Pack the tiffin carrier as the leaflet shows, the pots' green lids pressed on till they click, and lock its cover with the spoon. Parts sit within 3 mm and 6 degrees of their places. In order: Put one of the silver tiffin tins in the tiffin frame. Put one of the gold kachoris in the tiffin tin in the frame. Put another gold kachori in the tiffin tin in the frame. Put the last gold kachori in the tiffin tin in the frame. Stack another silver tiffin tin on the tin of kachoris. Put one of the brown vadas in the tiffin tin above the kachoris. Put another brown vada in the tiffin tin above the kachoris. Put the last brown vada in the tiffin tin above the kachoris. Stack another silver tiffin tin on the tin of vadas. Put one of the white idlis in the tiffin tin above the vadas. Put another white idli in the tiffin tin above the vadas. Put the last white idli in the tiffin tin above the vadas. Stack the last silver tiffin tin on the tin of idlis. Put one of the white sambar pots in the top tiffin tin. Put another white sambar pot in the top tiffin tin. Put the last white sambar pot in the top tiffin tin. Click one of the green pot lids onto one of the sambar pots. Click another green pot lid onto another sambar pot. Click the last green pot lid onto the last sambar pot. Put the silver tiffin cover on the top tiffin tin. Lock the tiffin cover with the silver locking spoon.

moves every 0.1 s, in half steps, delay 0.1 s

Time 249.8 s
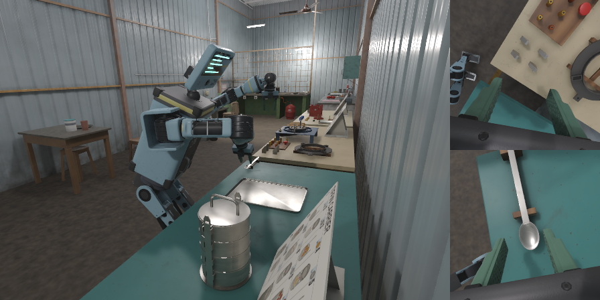C516 R529621591522587543590500456050e516550493 L576557681500600500600500493062e508533701

hold
hold
R508508506500498500496
R514520508
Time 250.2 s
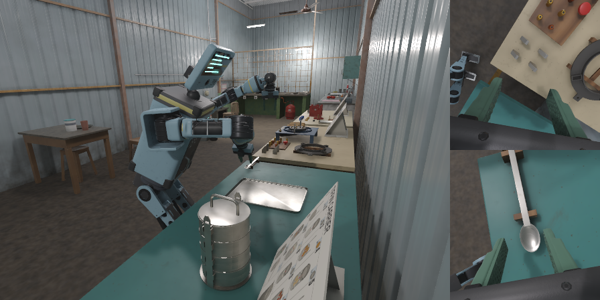C516 R529621592522587544590500456049e516550493 L576557681500600500600500493062e508532701

R511534506
R505542504
R502540501
R500530500
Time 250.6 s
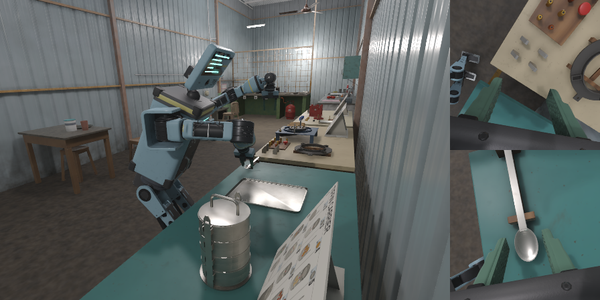C516 R531629593521587544590500457046e516555495 L576557681500600500600500493062e508532701

R500516500
R500504500
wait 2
R500500500500500500484
hold
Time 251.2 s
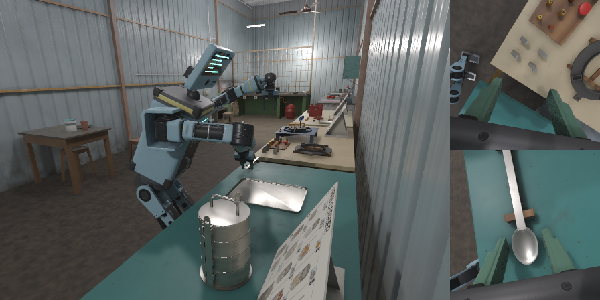C516 R531632593521587544590500457046e516558496 L576557681500600500600500493062e508532701

hold
hold
R500498500
R502486501
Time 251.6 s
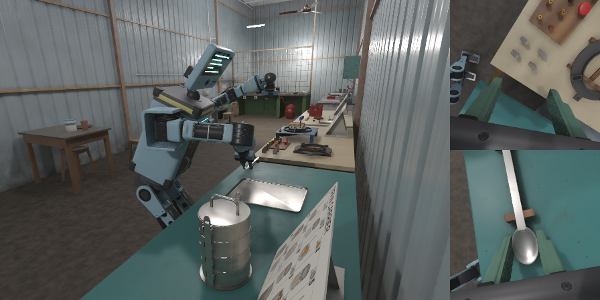C516 R531632593521587544590500457031e516558496 L576557681500600500600500493062e508532701

R502472501
R500466503
R502468504e502472504
R502480504
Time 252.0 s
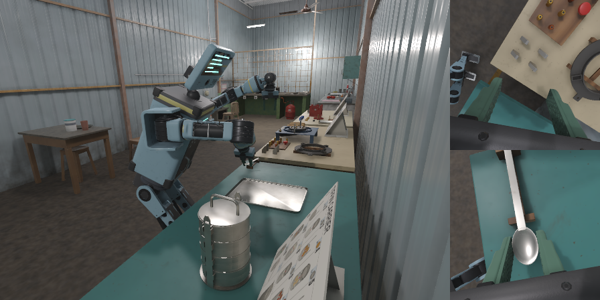C516 R531626593521587544590500456031e516555495 L576557681500600500600500493062e508532701

hold
hold
hold
R500500500500500500490
R500500500500500500490
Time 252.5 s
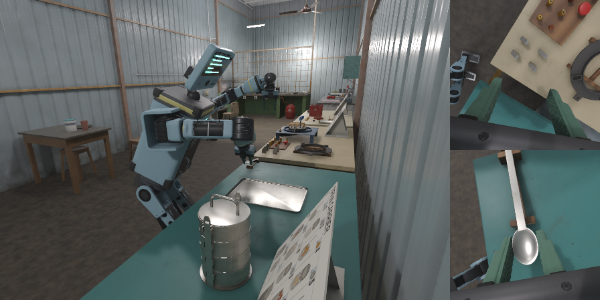C516 R532624594521587544590500457031e516553496 L576557680500600500600500493062e508533701

R500500500500500500490
hold
R500498500
R500484497
R499470492
R497466470
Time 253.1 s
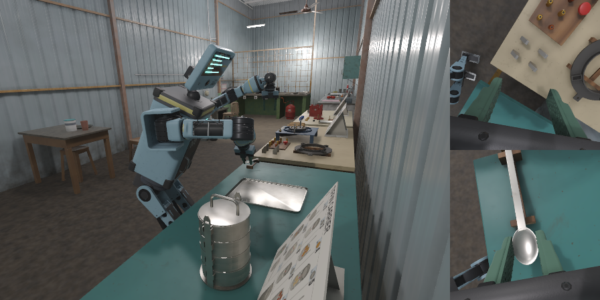C516 R532623593521587544590500457030e516552496 L576557681500600500600500493062e508533701

R496468445
R496472422500498500500
R494476408e463476412
R491480401499498502500e454474411
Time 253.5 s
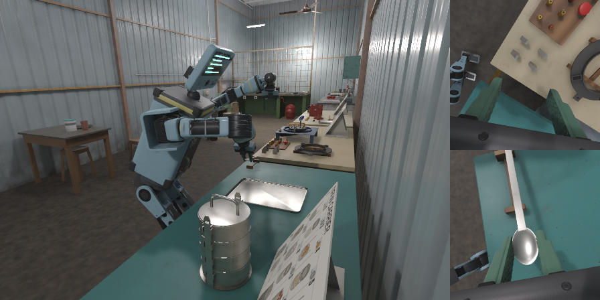C516 R531616582521587544590500457030e513547484 L576557681500600500600500493062e508533701

R491482401e445480407
R493482405500498500500e440486413
R493484410e439492422
R495488429500498500500e449494442
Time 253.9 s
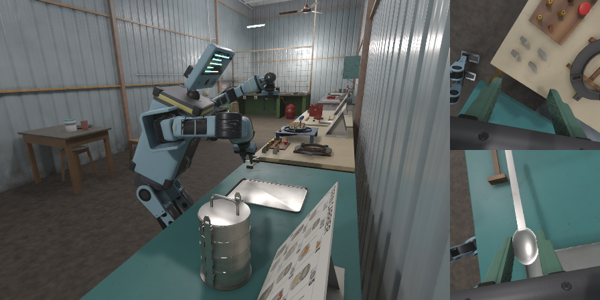C516 R529612561521587544591499458030e501543464 L576557680500600500600500493062e508532701

R497492453
R500496477
hold
hold
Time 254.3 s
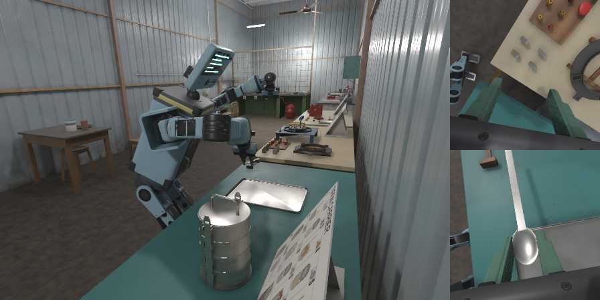C516 R528610549520587544591499459030e492542455 L576557680500600500600500493062e508532701

hold
hold
B500498499
B500494497
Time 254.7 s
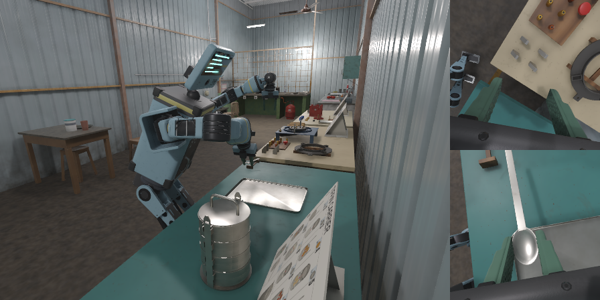C516 R529610549520588544591499459030e492542455 L576557680500600500600500493062e508532701

R498500499502500501500 B500490494
B500485492
B500481490
B501477488
